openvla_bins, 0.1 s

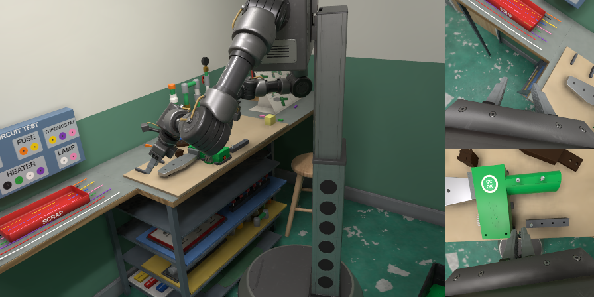R 23 -71 1793, -10 86 51, 48 -41 78, 8. L -248 62 1394, -49 72 49, 26 -42 87, 50. Base. Camera 797, -8 -91 -41

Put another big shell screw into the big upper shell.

119 135 115 128 128 128 0 128 128 128 128 128 128 116 128 128 128
